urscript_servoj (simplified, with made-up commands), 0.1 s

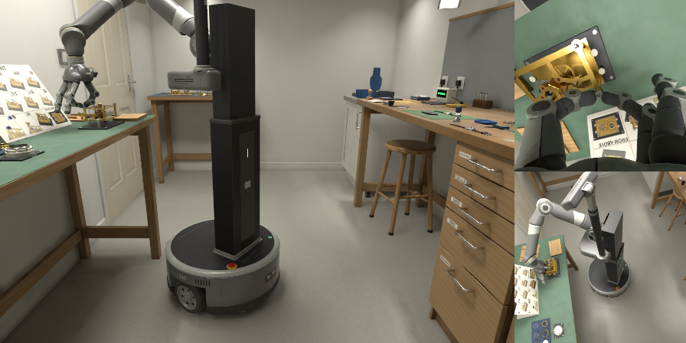R joints -14 46 49 104 -61 60 -30, 400 420 974, 0 0 -100, -15 99 0, 7, tips 0 -18 158, 30 96 176, 0 12 160, -30 98 175. Torso joints 842. Base. Camera -1026 1202 1130, 53 -79 -30, -83 -56 0
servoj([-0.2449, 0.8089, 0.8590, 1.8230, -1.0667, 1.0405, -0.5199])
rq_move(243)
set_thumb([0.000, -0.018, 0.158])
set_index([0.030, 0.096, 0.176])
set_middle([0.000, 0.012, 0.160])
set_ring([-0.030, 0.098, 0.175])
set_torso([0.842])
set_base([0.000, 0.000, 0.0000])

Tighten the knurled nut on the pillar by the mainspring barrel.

servoj([-0.2458, 0.8093, 0.8586, 1.8231, -1.0671, 1.0389, -0.5179])
rq_move(255)
set_thumb([0.000, -0.009, 0.153])
set_index([0.030, 0.095, 0.176])
set_middle([0.000, -0.001, 0.152])
set_ring([-0.030, 0.096, 0.176])
